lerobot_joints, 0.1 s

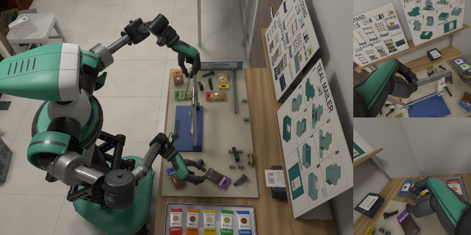R joints 111 29 -126 113 -145 99 21, 566 -166 942, 86 5 -51, 6 -100 0, 16, tips 15 31 125, 24 62 125, 7 62 126, -10 40 66, -22 39 60. L joints 100 49 -53 106 79 -91 62, 512 129 1213, 3 -35 -94, -100 -3 -2, 1, tips 15 -37 124, 24 -52 126, 6 -54 125, -10 -42 56, -22 -42 51. Torso joints 240. Base. Camera 575 -680 2079, -10 57 -82, 100 6 -7
{"right_j1.pos": 110.8, "right_j2.pos": 29.2, "right_j3.pos": -126.4, "right_j4.pos": 113.5, "right_j5.pos": -144.8, "right_j6.pos": 98.9, "right_j7.pos": 21.2, "right_grip.pos": 17, "right_thumb_x.pos": 14.8, "right_thumb_y.pos": 30.9, "right_thumb_z.pos": 124.6, "right_index_x.pos": 24.2, "right_index_y.pos": 62.3, "right_index_z.pos": 125.2, "right_middle_x.pos": 6.5, "right_middle_y.pos": 62.0, "right_middle_z.pos": 125.8, "right_ring_x.pos": -9.9, "right_ring_y.pos": 40.1, "right_ring_z.pos": 66.0, "right_little_x.pos": -21.5, "right_little_y.pos": 39.2, "right_little_z.pos": 59.9, "left_j1.pos": 100.4, "left_j2.pos": 48.8, "left_j3.pos": -53.2, "left_j4.pos": 105.8, "left_j5.pos": 79.0, "left_j6.pos": -91.0, "left_j7.pos": 62.2, "left_grip.pos": 1, "left_thumb_x.pos": 14.5, "left_thumb_y.pos": -37.2, "left_thumb_z.pos": 124.1, "left_index_x.pos": 24.0, "left_index_y.pos": -52.3, "left_index_z.pos": 125.6, "left_middle_x.pos": 6.3, "left_middle_y.pos": -53.9, "left_middle_z.pos": 124.7, "left_ring_x.pos": -10.3, "left_ring_y.pos": -42.0, "left_ring_z.pos": 56.1, "left_little_x.pos": -22.0, "left_little_y.pos": -42.2, "left_little_z.pos": 50.8, "t1.pos": 240.0, "forward.pos": 0.0, "left.pos": 0.0, "turn_left.pos": 0.0}

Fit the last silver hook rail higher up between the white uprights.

{"right_j1.pos": 110.8, "right_j2.pos": 29.1, "right_j3.pos": -126.4, "right_j4.pos": 113.4, "right_j5.pos": -144.8, "right_j6.pos": 98.9, "right_j7.pos": 21.2, "right_grip.pos": 17, "right_thumb_x.pos": 14.8, "right_thumb_y.pos": 30.2, "right_thumb_z.pos": 124.9, "right_index_x.pos": 24.1, "right_index_y.pos": 62.4, "right_index_z.pos": 125.2, "right_middle_x.pos": 6.6, "right_middle_y.pos": 62.0, "right_middle_z.pos": 125.8, "right_ring_x.pos": -10.0, "right_ring_y.pos": 40.0, "right_ring_z.pos": 65.5, "right_little_x.pos": -21.3, "right_little_y.pos": 39.2, "right_little_z.pos": 59.9, "left_j1.pos": 96.6, "left_j2.pos": 51.7, "left_j3.pos": -54.4, "left_j4.pos": 116.1, "left_j5.pos": 75.6, "left_j6.pos": -89.6, "left_j7.pos": 65.8, "left_grip.pos": 0, "left_thumb_x.pos": 17.0, "left_thumb_y.pos": -53.6, "left_thumb_z.pos": 117.9, "left_index_x.pos": 21.6, "left_index_y.pos": -43.5, "left_index_z.pos": 121.8, "left_middle_x.pos": 5.7, "left_middle_y.pos": -47.5, "left_middle_z.pos": 121.8, "left_ring_x.pos": -10.5, "left_ring_y.pos": -42.2, "left_ring_z.pos": 56.0, "left_little_x.pos": -21.5, "left_little_y.pos": -42.0, "left_little_z.pos": 51.0, "t1.pos": 240.0, "forward.pos": 0.0, "left.pos": 0.0, "turn_left.pos": 0.0}
